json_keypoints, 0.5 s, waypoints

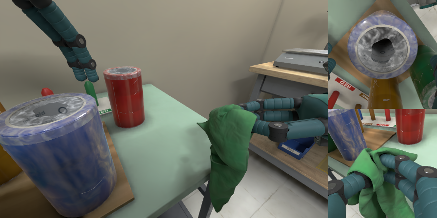R 381 -139 135, 33 91 -27, 92 -38 -13, 0, tips 0 -10 144, 12 5 145, -12 5 145. L 352 137 208, 0 0 -100, -96 28 0, 126, tips 0 73 146, 12 -72 147, -12 -71 147. Base. Head -2 30. Camera 198 -3 265, 87 -3 -50, -3 -100 0
{"right": {"points": [341.6, -247.5, 167.4, 372.2, -135.2, 136.8, 390.6, -142.7, 134.1], "thumb": [0.0, -10.1, 144.2], "index": [11.5, 4.6, 145.0], "middle": [-11.5, 5.0, 145.2]}, "left": {"points": [352.0, 137.4, 328.5, 281.7, 157.5, 208.5, 422.1, 117.0, 208.5], "thumb": [0.0, 73.0, 146.1], "index": [11.5, -71.9, 146.8], "middle": [-11.5, -70.8, 146.6]}, "base": [0.0, 0.0, 0.000], "head": [-0.035, 0.523]}

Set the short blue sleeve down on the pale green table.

{"right": {"points": [341.6, -247.5, 167.3, 372.3, -135.2, 136.8, 390.6, -142.7, 134.1], "thumb": [0.0, 16.6, 127.8], "index": [11.5, -14.8, 134.2], "middle": [-11.5, -16.4, 133.6]}, "left": {"points": [353.6, 137.3, 275.4, 289.8, 155.5, 155.5, 417.1, 118.9, 155.4], "thumb": [0.0, 65.3, 146.1], "index": [11.5, -63.2, 147.0], "middle": [-11.5, -61.4, 146.8]}, "base": [-0.2, 0.1, 0.000]}
